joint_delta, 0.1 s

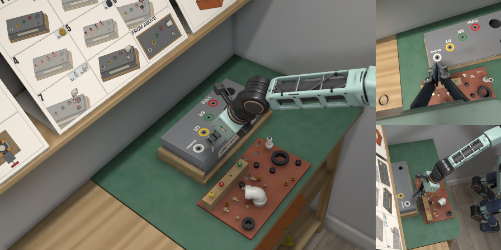R joints -28 28 6 84 -15 38 22, 618 337 967, 49 18 -85, 35 -94 0, 3. Torso joints 229. Base. Camera -103 726 1871, 64 -28 -71, -49 -87 -10

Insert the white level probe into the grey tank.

R504567503394503532483497
